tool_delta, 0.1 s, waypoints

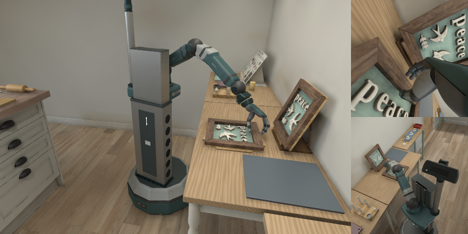R 414 532 980, -12 90 -41, 95 -1 -31, 41, tips 15 20 124, 24 76 125, 6 76 125. Base. Camera 1432, 0 42 91, 100 -1 0

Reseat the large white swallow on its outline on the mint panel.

R500463455503510511532t500482500i500516500m500516500
